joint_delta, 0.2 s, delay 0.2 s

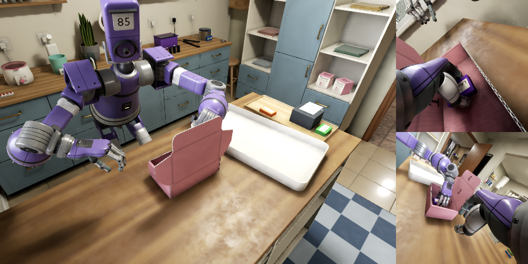R joints 82 53 -10 95 102 -85 -34, 538 -250 162, 18 33 -93, 43 82 38, 30, tips 15 25 124, 21 69 125, 4 69 126, -12 70 121. L joints 114 27 -77 82 103 -68 -40, 557 -4 19, 0 0 -100, -1 100 0, 49, tips 15 -14 124, 21 -79 125, 4 -79 125, -13 -78 122. Torso joints 303. Base. Camera 1100 -378 685, -62 51 -60, 62 79 3

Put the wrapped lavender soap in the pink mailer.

R500500500500500500500499t500500500m500501500r500501500 L499500499499499500500509t500504500i500494500m500496500r500494500 B500500500
